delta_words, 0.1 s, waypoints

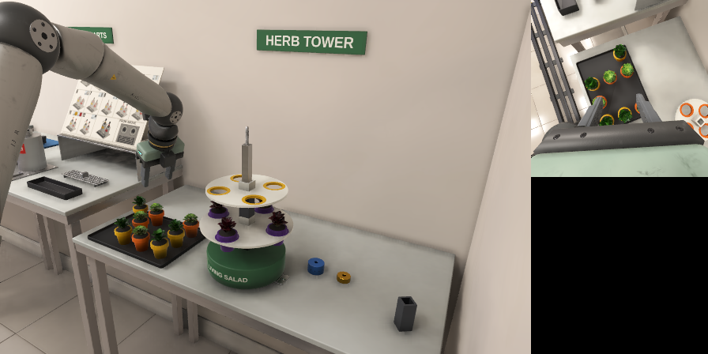R -284 363 938, -26 90 34, 72 -6 69, 60. Base. Camera 560, 1 35 94, 100 -2 0

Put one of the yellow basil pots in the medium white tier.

R left 64 down 48 away 80 tipnear 8 ccw 7 tipright 6 B500500500
